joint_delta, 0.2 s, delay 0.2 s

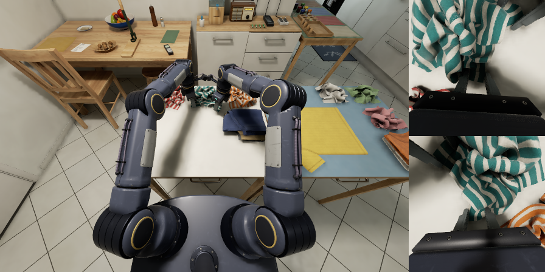R joints -9 62 7 53 -22 65 -36, 651 -76 837, 8 12 -99, 83 -56 0, 36. L joints -12 72 0 34 -13 76 -65, 678 62 836, 3 -14 -99, -98 -18 0, 36. Torso joints 440. Base. Head 0 56. Camera 45 0 1442, 56 0 -83, 0 -100 0

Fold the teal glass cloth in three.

R501505499500500495500500 L501501500504500495500500 B500500500
